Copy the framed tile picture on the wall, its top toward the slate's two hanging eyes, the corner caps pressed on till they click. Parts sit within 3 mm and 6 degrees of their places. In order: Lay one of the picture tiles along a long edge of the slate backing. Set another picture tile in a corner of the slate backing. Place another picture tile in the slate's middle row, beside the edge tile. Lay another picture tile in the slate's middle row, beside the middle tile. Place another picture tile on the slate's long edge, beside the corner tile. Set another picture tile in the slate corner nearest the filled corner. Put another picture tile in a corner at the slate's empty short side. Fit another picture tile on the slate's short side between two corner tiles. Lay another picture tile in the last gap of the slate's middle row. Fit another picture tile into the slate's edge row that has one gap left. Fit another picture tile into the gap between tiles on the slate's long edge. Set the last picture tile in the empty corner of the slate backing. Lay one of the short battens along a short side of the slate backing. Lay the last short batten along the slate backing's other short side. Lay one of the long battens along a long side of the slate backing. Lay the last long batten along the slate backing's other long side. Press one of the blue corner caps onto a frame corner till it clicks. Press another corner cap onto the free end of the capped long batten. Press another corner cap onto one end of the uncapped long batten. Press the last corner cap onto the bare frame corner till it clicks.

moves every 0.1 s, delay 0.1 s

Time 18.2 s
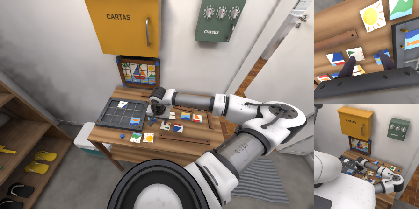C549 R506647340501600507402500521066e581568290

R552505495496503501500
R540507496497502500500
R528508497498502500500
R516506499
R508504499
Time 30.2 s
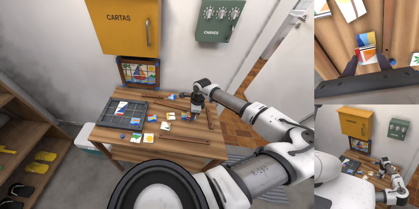C549 R550650355501600500519500598053e587570275

R428495506500499501500e482503541
R428498505500499501500
R428499505
R428500506500499500500
R428500506
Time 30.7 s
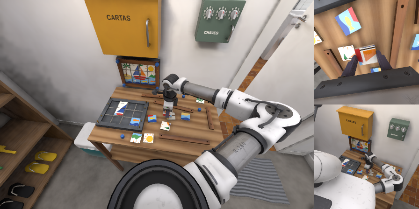C549 R513647358501600500517500599053e577570296

R428500506500499500500
R429499506500499501500
R429500505
R435500505500499501500
R444501504500499500500e457507528
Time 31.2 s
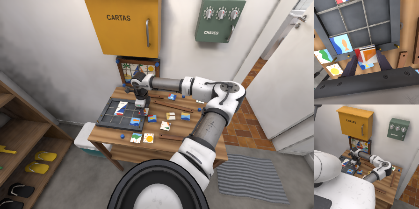C549 R477647361501600500515500599053e555571320

R457502504500499500500
R470504502
R482503502
R492503501
R497501500
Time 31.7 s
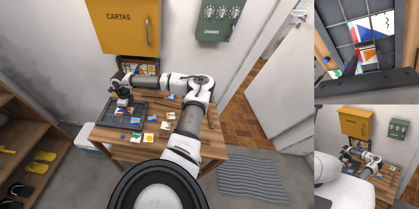C549 R457647362502600500514500599053e539573330

hold
hold
hold
R501502500
R500505500
R500507500
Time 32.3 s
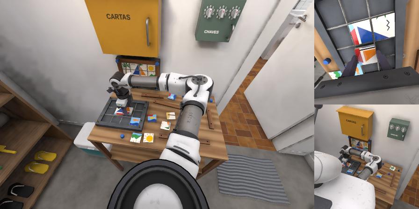C549 R456648363501600500514500599053e538573330

R500507500
R500506500
R500505500
R500503500
R500502500
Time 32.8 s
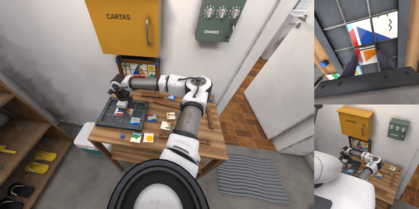C549 R456651362501600500514500599053e538575330

hold
hold
hold
R500500500500500500513
hold
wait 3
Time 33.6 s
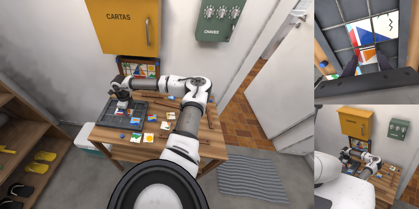C549 R456652362501600500514500599053e538575330

hold
R501498500
R501495500
R506492499500499500500
R514489496500498500500
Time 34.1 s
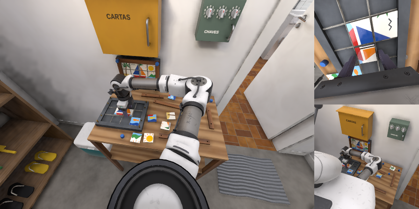C549 R456651362501600500514500599066e538575330

R527489494501496500500
R540493491500494500500
R549497489500493501500
R552499488500492501500
R550502489500493500500
